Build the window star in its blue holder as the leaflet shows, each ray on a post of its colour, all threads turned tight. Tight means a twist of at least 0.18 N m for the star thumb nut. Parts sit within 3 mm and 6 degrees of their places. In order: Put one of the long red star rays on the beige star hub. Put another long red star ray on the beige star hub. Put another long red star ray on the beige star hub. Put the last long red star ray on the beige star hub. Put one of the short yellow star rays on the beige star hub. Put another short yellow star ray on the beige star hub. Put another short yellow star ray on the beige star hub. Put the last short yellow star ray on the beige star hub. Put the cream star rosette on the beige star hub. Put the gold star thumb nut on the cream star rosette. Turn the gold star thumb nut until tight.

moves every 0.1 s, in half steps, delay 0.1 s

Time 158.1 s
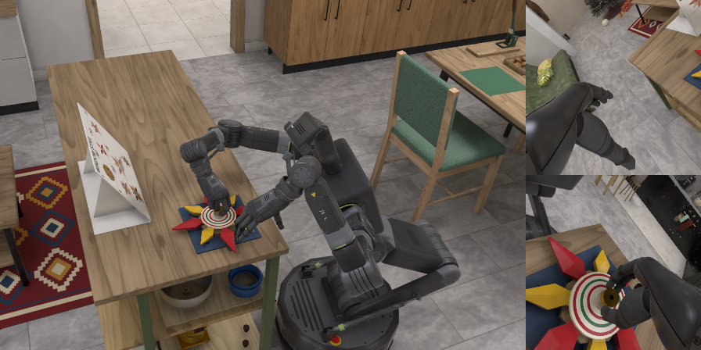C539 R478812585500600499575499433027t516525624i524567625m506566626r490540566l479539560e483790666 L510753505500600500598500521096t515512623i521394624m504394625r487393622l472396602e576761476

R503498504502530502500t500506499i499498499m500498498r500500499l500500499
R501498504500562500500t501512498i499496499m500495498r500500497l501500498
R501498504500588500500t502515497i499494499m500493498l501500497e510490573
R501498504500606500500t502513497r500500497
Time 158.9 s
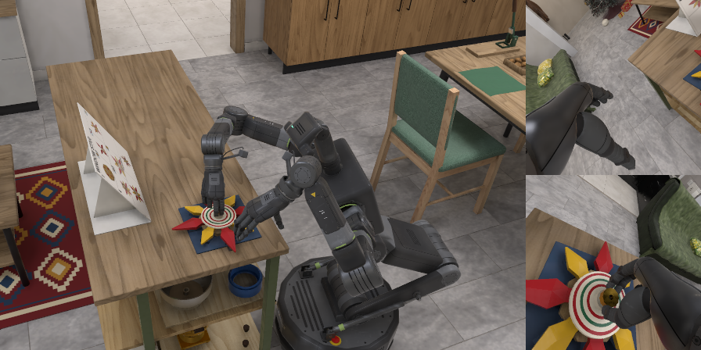C539 R478812585500600501499501400024t514526624i524566625m506565625r490540561l479539555e488784683 L510753505500600500598500521096t515512623i521394624m504394625r487393622l472396602e576761476

R502498502498610500500
R502498502498612500500t503513496r500501497l500500498e508436464
R502498502500614500500
R502498500500616502500
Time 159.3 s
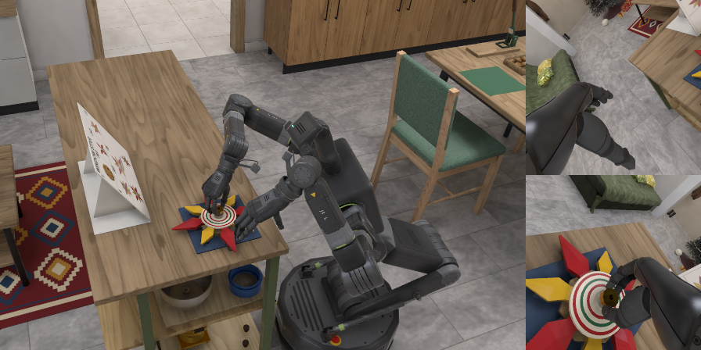C539 R478812585501600500432501427024t514526624i524566625m506565625r490540558l479539553e491772682 L510753505500600500598500521096t515512623i521394624m504394625r487393622l472396602e576761476

R502498500500618502500m500493498r499501499l500501499e506442400
R502498500500618502500
R502498502502616500500e524442387
R502498502502616500500t503515497r500502499l500501499e536438389
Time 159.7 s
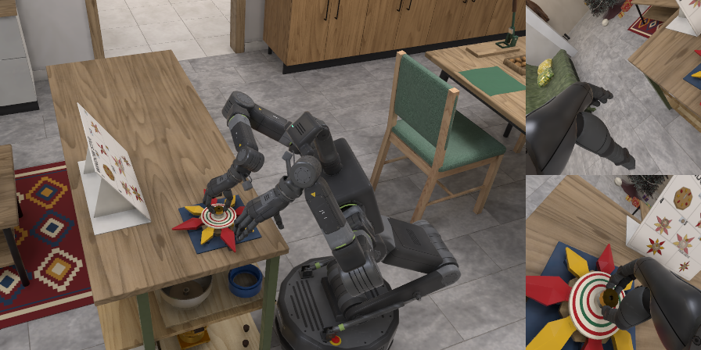C539 R478812585501600499400501497024t515526624i524565625m506564625r490541557l479540552e491761665 L510753505500600500598500521096t515512623i521394624m504394625r487393622l472396602e576761476

R502498502502618502500e543442394
R502498500502616502500t502512498i499495499m500495498e542460400
R500498500500604502500t501505499i500498499m500498499r500499500e535476415
R500498500500586502500t500499500i500501500m500501500l500499501e527488433
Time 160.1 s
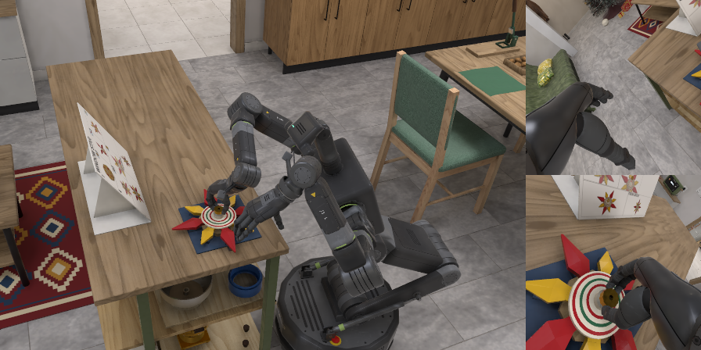C539 R478812585501600500427500569024t514526624i523565625m506564625r490543556l478541551e498750645 L510753505500600500598500521096t515512623i521394624m504394625r487393622l472396602e576761476

R500498502500554500500
R500498502500524500500t501498500i500502500m500501500
Rt501498500i500502500m500502500
Rt501496500i500505500m500505500r500500501
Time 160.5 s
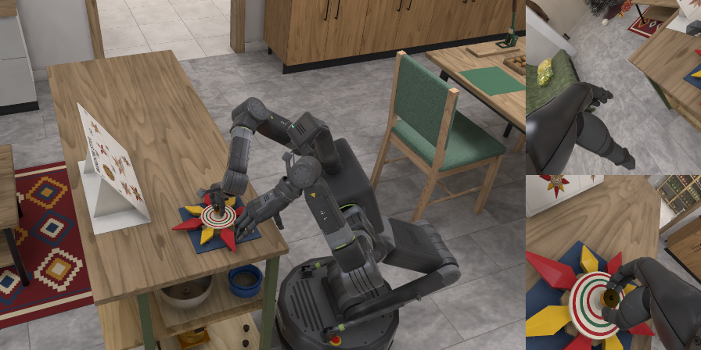C539 R478812585500600500460500592028t513523624i524567625m506566626r490542556l478540551e502749637 L510754505500600500598500521096t515512623i521394624m504394625r487393622l472396602e576761476

Rt501495500i500505500m500507500r500499504l501499502
Rt501497500l501499505
R502498502t501500500i500502500r500499507
R502498502500480500500
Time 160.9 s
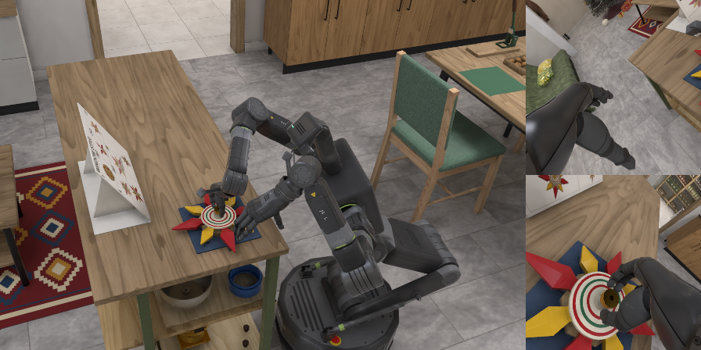C539 R478812585500600500461500592038t515519624i524572625m506572625r490541559l478539554e502749637 L510753505500600500598500521096t515512623i521394624m504394625r487393622l472396602e576761476

R502498502500452500500r500500504l500500502
R501496504500422500500r500500502l500500502e496486549
R501496504498400500500r500500502
R503496504498388500500l501500502
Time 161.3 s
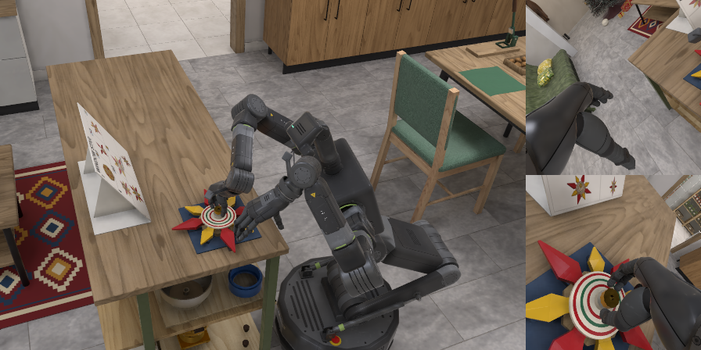C539 R478812585501600501436500577038t515520624i524573625m506573626r490540565l478539557e501747642 L510753505500600500598500521096t515512623i521394624m504394625r487393622l472396602e576761476

R502500502500384500500e484508598
R500500502500384500500
R502496502500384500500e481534608
R503496504498384500500
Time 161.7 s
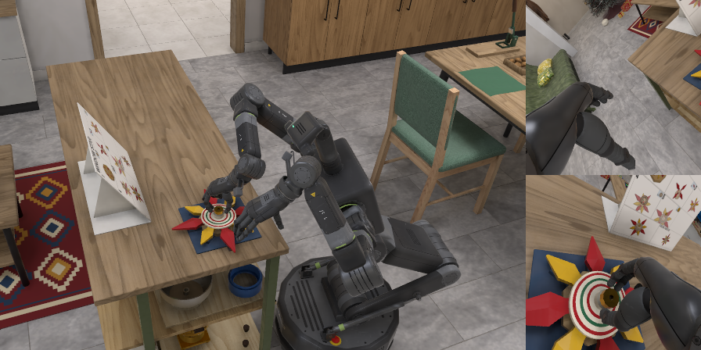C539 R478812585500600501401500510038t515520624i524573625m506573626r490540566l479539559e499748660 L510754505500600500598500521096t515512623i521394624m504394625r487393622l472396602e576761476

R503498504498384500500e482560602
R500498502498388500500
R500498502498394500500
R500498502498398498500
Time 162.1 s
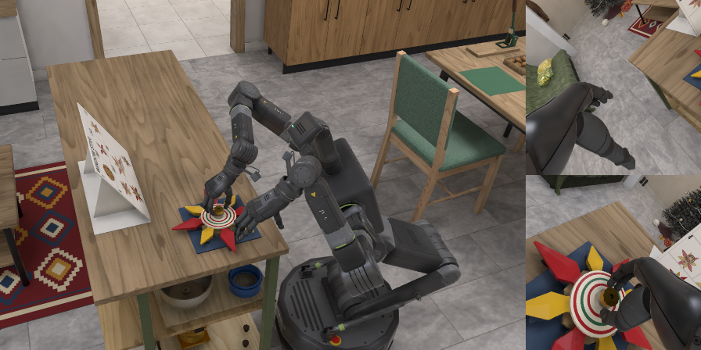C539 R478812585500600501423500437038t515520624i524573625m506573626r490540566l479539559e496759680 L510753505500600500598500521096t515512623i521394624m504394625r487393622l472396602e576761476

R500498502500400498500e471590521
R498498502500398498500e460614492
R498500502500392498500e458618466
R498502502500386498500t500504500i500497500m500496500
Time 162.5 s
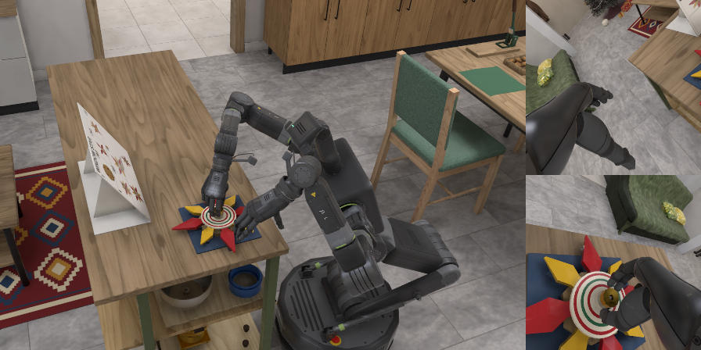C539 R478811585500600501480501402038t515520624i524573625m506573626r490540566l479539559e490776685 L510753505500600500598500521096t515512623i521394624m504394625r487393622l472396602e576761476

R502500502498384500500t500505500i500496500m500495500
R504496501498386500500m500495500
R504498501500404500500t500504500i500496500m500495500
R502498500500426500500t500504500i500496500m500494500e493502430
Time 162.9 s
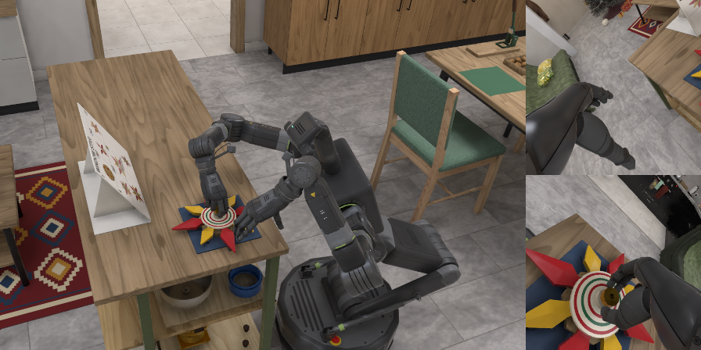C539 R478812585500600500554500416030t515524624i524570625m506569626r490540566l479539559e484789673 L510753505500600500598500521096t515512623i521394624m504394625r487393622l472396602e576761476

R500498502500460500500i500496500m500500499
R501498504500492500500t499499500i500496500m500501499
R501500504502530500500t499505499i500499500m500496499
R501498504502560502500t500510497i499497499m500492498r500500497l500501498
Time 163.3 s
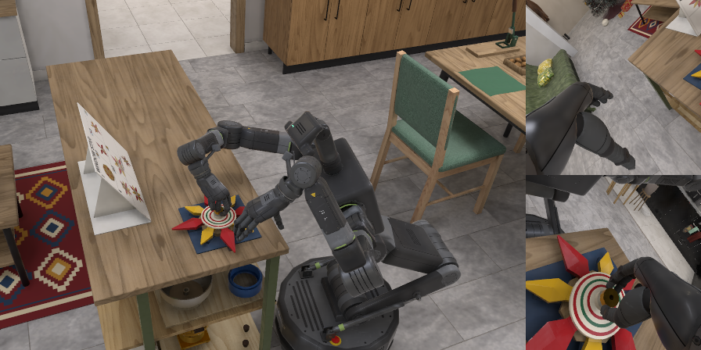C539 R478812585501600500578499438027t516525625i524567625m506568625r490540566l479539559e483790664 L510753505500600500598500521096t515512623i521394624m504394625r487393622l472396602e576761476

R500498502500590502500t501511497l500500497e512486575
R500498502500608502500t502511497i499495498m500492497r500500497
R501498504498614500500t502512497m500492497r500500497l501500498
R500498502498612500500t502513497i499494498m500491497r500500497l501501498e524452561
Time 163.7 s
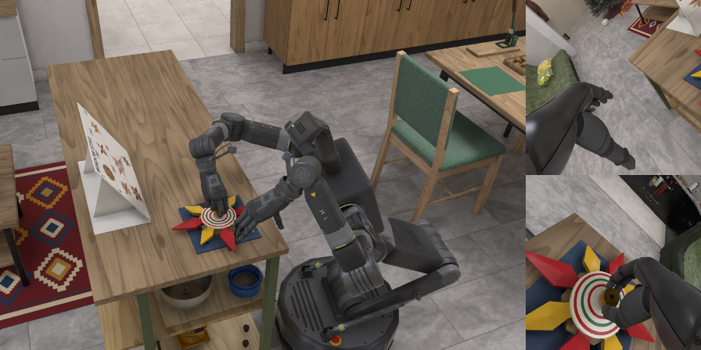C539 R478812585500600501535501406025t515527624i524567625m506567625r490540563l479539557e486787677 L510753505500600500598500521096t515512623i521394624m504394625r487393622l472396602e576761476

R500498502498610500500i499494499l501501498
R502496502498608500500r500500497l500500498
R502498502498608502500l500500498
R502498502500608500500
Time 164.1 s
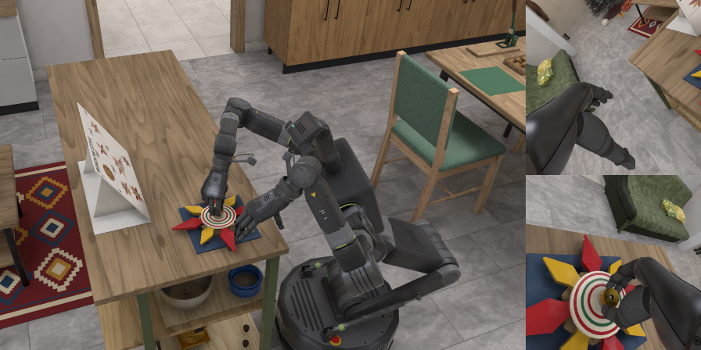C539 R478812585500600501462501408024t516527624i524566625m506566625r490540560l479540554e490777685 L510753505500600500598500521096t515512623i521394624m504394625r487393622l472396602e576761476

R502498502500612500500r500501498l500501498
R500498502500614500500e505438418
R500498502500616502500
R500498502500618500500r499501498l500501499e511448395
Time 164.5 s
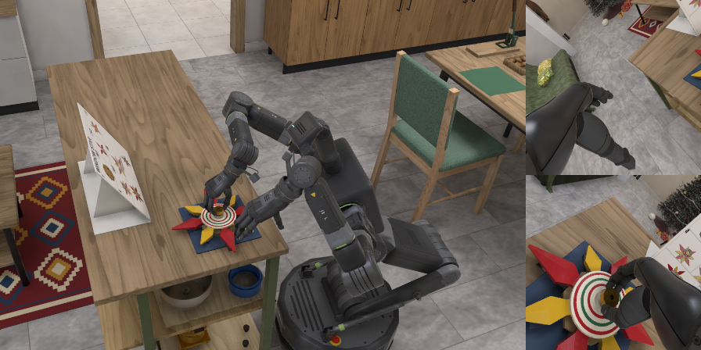C539 R478812585501600500409501458024t516527624i524566625m506566625r490541558l479541552e491765675 L510753505500600500598500521096t515512623i521394624m504394625r487393622l472396602e576761476

R502498502500618500500e522446389
R500498502500618500500e531448392
R502498502500618500500m500493498r500502499e539450394
R502498502500614500500t501512497i499496499m500494498r500501500e543458404
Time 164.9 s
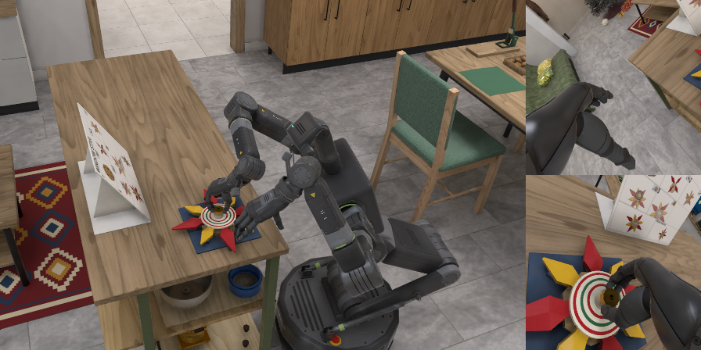C539 R478812585500600500407500537024t516527624i524566625m506566625r490542556l478542551e494755654 L510753505500600500598500521096t515512623i521394624m504394625r487393622l472396602e576761476

R502498502500602500500t500505499i500498499m500497499e537472417
R500498502500582500500t500499500i500501500m500500499r500499500e526488437
R500498502500550500500i500501500m500501500
R500498502500524500500t501498500i500502500m500502500
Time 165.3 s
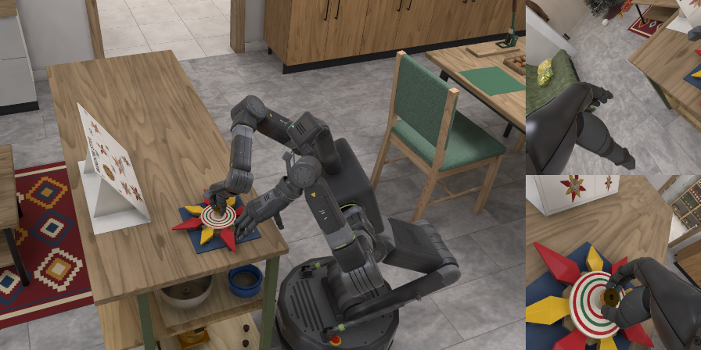C539 R478812585500600500452500588026t515526624i524566625m506567625r490542556l478542551e501748639 L510753505500600500598500521096t515512623i521394624m504394625r487393622l472396602e576761476

Rt501498500i500503500m500502500
Rt501496500i500505500m500505500r500500501
R502498502t500496500i500505500m500505500r500499502l500499501
Rt499497500r500499506l500498505
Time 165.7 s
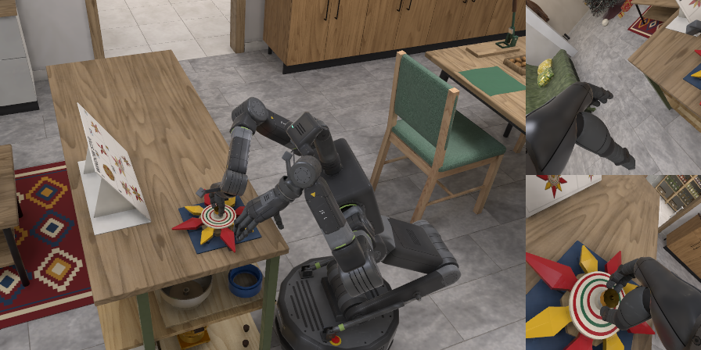C539 R478812585500600500462500592032t516523624i524570625m506570625r490542556l478542551e502749637 L510753505500600500598500521096t515512623i521394624m504394625r487393622l472396602e576761476

R502498502500496500500r500499505l500499504
R502498502500478500500l500499503
R501498504500452500500r500500502l501498503
R501498504500422500500r500500502l501499503e496486549
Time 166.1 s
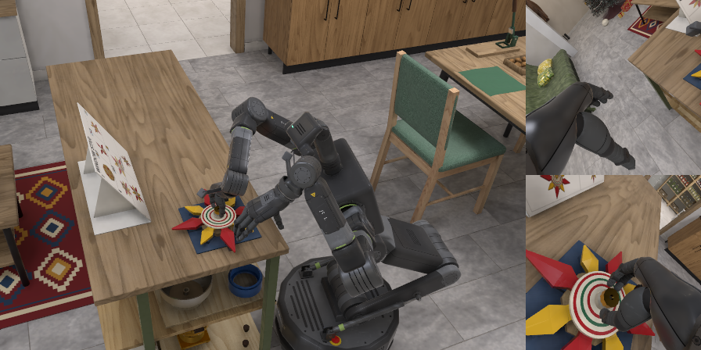C539 R478812585500600500457500590038t515520624i524573625m507573625r490540562l478540555e502748637 L510753505500600500598500521096t515512623i521394624m504394625r487393622l472396602e576761476

R501498504498398500500r500500502
R502496502498386500500r500500502
R502498502500384500500r500500502l500500502e484508598
R500498502500386500500r500500502
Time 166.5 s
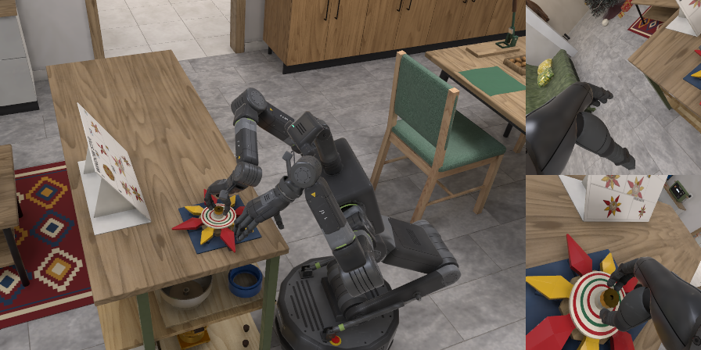C539 R478812585500600500412500547038t515520624i524573625m506573625r490540564l479539558e500747651 L511753505500600500598500521096t515512623i521394624m504394625r487393622l472396602e576761476

R502498502500384500500e481534607
R503498504498384500500
R503498504498384500500e483558606
R501498504498388500500
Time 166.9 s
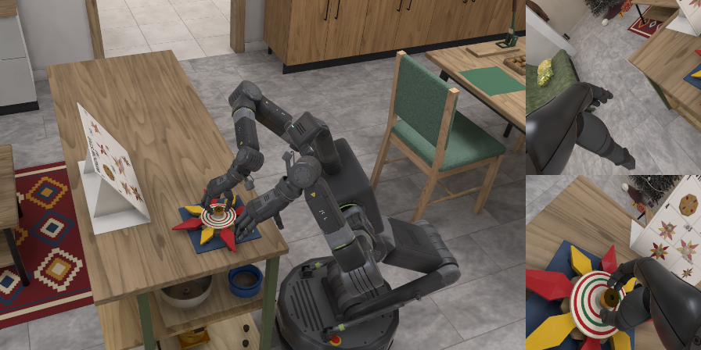C539 R478812585500600501404501471038t515520624i524573625m506573625r490540566l479539560e497752671 L510753505500600500598500521096t515512623i521394624m504394625r487393622l472396602e576761476

R500498502498394500500
R500498502498398498500
R498498500500400498500e471588519
R500498500500398498500e458618491
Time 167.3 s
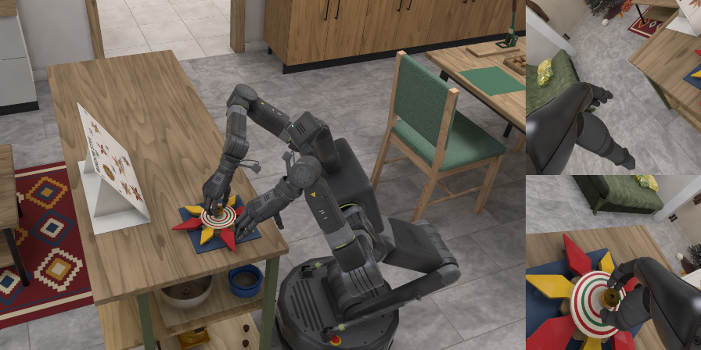C539 R478812585499600501449500414038t515520624i524573625m506573625r490540566l479539560e494765685 L510753505500600500598500521096t515512623i521394624m504394625r487393622l472396602e576761476

R500500502500392498500e458618468
R501500504500386498500t500504500i499497500m500496500
R500496502498382500500t500505500i499496500m500495500
R502498502498386500500t500505500m500495500
